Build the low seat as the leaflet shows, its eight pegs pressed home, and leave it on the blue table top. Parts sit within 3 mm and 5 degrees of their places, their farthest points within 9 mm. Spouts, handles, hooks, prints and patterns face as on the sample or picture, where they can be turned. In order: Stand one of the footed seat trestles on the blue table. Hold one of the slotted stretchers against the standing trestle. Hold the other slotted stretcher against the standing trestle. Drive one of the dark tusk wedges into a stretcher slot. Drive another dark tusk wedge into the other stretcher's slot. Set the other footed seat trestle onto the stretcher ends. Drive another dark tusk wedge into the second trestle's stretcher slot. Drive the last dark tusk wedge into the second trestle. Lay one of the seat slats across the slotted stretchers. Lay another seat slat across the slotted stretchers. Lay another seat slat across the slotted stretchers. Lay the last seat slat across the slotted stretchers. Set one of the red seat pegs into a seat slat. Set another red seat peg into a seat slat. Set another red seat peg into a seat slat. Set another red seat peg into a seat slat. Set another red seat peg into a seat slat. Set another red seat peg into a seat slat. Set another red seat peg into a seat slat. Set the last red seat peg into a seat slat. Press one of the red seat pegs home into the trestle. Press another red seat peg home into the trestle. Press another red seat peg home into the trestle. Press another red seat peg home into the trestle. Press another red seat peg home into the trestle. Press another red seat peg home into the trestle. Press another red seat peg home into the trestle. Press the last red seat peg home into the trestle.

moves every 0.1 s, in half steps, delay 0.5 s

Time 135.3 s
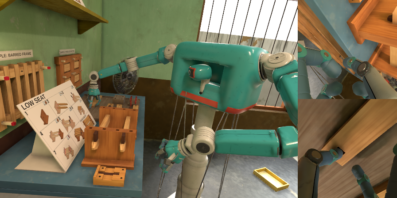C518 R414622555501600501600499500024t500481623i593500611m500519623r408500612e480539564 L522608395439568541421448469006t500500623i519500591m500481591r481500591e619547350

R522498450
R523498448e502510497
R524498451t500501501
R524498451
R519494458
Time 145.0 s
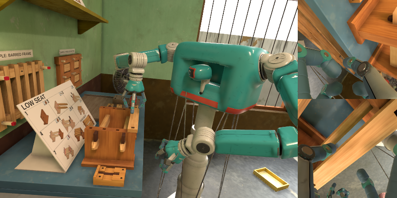C518 R491574445498600500600502501048t500469623i591500613m500531623r415500617e467529513 L522608395439568541421448469006t500500623i519500591m500481591r481500591e619547350

R450508598i503500497
R451518592i503500497r495500496
R457526584502500501500
R462530575r498500498
R463532569i502500498
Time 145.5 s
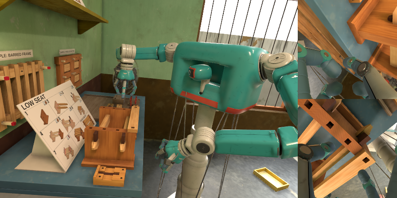C518 R477568471499600500600501501052t500467623i594500610m500533623r409500613e467521543 L522608395439568541421448469006t500500623i519500591m500481591r481500591e619547350

R465534567
R465538567r498500498
R463544569i502500498
R464548572
R463552574500502500500
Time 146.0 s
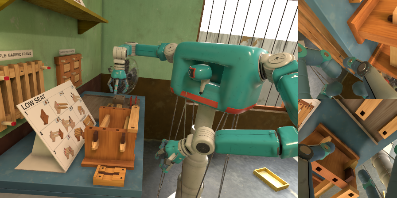C518 R465574495500600500600500500052t500467623i595500610m500533623r404500609e476512567 L522608395439568541421448469006t500500623i519500591m500481591r481500591e619547350

R462556575
R460560574
R460562574
R467554564
R475540551
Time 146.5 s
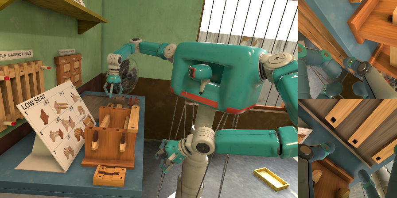C518 R455586514500600500600500500052t500467623i594500611m500533623r405500610e483507576 L522608395439568541421448469006t500500623i519500591m500481591r481500591e619547350

R487520528
hold
R502498501
hold
R502502501
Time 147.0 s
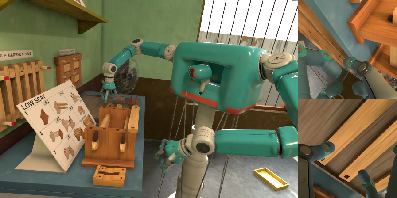C518 R445602534500600500600500499052t500467623i594500611m500533623r405500610e486509580 L522608395439568541421448469006t500500623i519500591m500481591r481500591e619547350

R500528507
R498556515501500498500
R498560515
R500552512t500505500m500495500r498500499
R501544506t500506500m500494500e495528490
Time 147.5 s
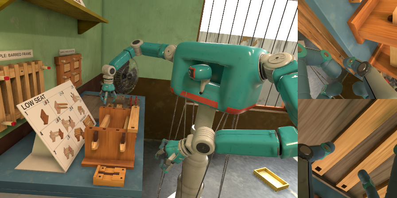C518 R443605537500600501600500499052t500467623i594500611m500533623r405500610e486510580 L522608395439568541421448469006t500500623i519500591m500481591r481500591e619547350

R502536501t500506500
R500520500t500506500m500494500
Rt500504499m500495499
R502498501t500510496i500500499m500486495r503500503
R502498501t500511495i497500502m500483493r505500504
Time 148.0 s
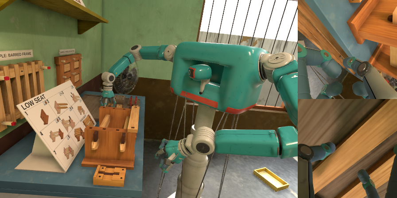C518 R443619540501600501600499499048t500469623i594500611m500531623r405500609e485519579 L522608395439568541421448469006t500500623i519500591m500481591r481500591e619547350

Rt500510496i495500504m500485494
Rt500510496i495500503m500484494r505500504
R500492500t500511496i496500503m500483493r505500504
R499466502r505500504
R497432501
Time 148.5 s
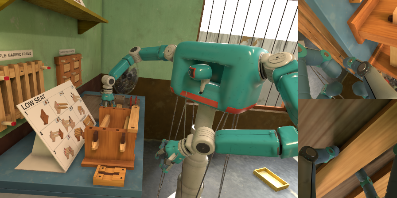C518 R443623540501600501600499500036t500476623i593500612m500526623r405500609e484523577 L522608395439568541421448469006t500500623i519500591m500481591r481500591e619547350

R496406500i498500501m500484494r506500504
R494392498
R492388497t500510496m500485494
R494392491
R497410472t500509497i499500501m500487495r506500504
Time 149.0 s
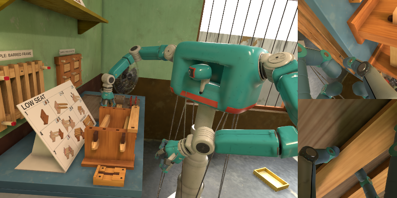C518 R443619540501600501600499500036t500476623i587500616m500525623r410500614e484521578 L521608395439568541421448469006t500500623i519500591m500481591r481500591e619547350

R497430448t500508497
R498452421m500488495
R498468402t500508497
R498474395m500489496
R500476391t500507497
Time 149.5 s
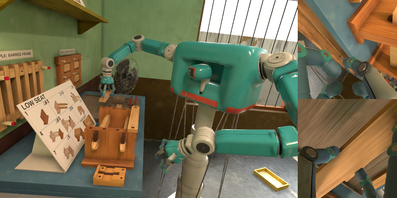C518 R440591539501600501600499499036t500476623i586500617m500525623r411500614e487502580 L522608395439568541421448469006t500500623i519500591m500481591r481500591e619547350

R506478393
R514480391
R527484394m500490496r506500504
R535486396500498500500
R541490405
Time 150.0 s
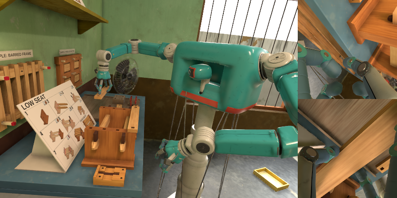C518 R439580514501600501600499499036t500475623i587500616m500525623r412500615e480508574 L521608395439568541421448469006t500500623i519500591m500481591r481500591e619547350

R545492413
R547494421
R546496427
R549498429
R555498428
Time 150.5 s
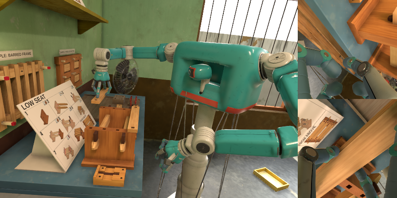C518 R445576485500600502600500500036t500475623i587500616m500525623r412500615e470520554 L522608395439568541421448469006t500500623i519500591m500481591r481500591e619547350

R558498428
R561500425
R566502426
R570502426m500489496r506500504
R561502437
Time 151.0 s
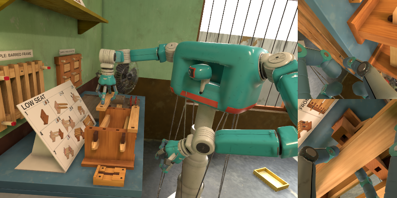C518 R458576463500600502600500500036t500475623i587500616m500525623r413500616e466525537 L521608395439568541421448469006t500500623i519500591m500481591r481500591e619547350

R550500451
R528498475r505500503
hold
hold
R502514504501498498500
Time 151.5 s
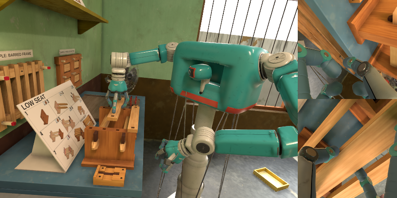C518 R475577443500600502600500501036t500475623i587500616m500525623r413500616e467530516 L521608395439568541421448469006t500500623i519500591m500481591r481500591e619547350

R504528505503498499500
R505530503
R503522502r506500503
R503516502
R502514501t500506498i499500500m500492497r503500502
